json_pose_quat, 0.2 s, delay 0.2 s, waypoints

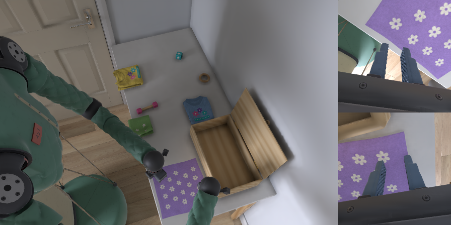R 692 -292 828, 0 0 -100, 0 -100 0, 31. L 503 -126 863, 0 1 -100, 43 -90 -1, 22. Base. Camera 451 -537 2155, 14 49 -86, 96 -29 -1
{"right": {"position": [0.692, -0.292, 0.828], "rotation": [0.002, -1.000, 0.001, 0.000], "gripper": 0.031}, "left": {"position": [0.503, -0.126, 0.863], "rotation": [0.005, -0.975, -0.222, -0.001], "gripper": 0.022}, "base": [0.000, 0.000, 0.000]}

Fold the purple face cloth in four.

{"right": {"position": [0.693, -0.293, 0.827], "rotation": [0.005, -1.000, -0.002, -0.001]}, "left": {"position": [0.508, -0.212, 0.853], "rotation": [0.000, -0.985, -0.175, -0.001], "gripper": 0.029}}
